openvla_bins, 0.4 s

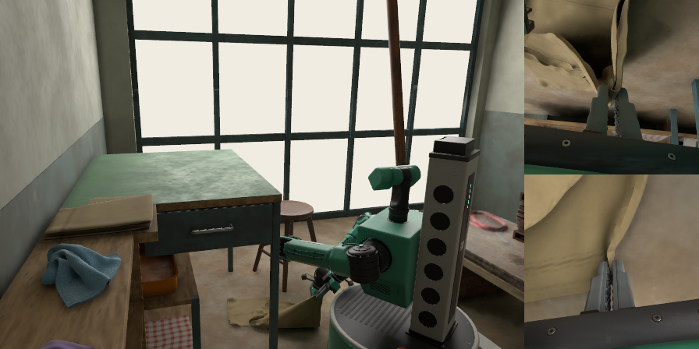R 253 716 2087, -38 90 21, 1 -22 98, 4. L 278 595 1888, -64 74 17, 2 25 -97, 8. Base. Camera 1225, 1 -97 -25

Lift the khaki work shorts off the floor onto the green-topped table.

127 96 135 128 128 128 13 140 118 134 128 128 128 10 128 128 128
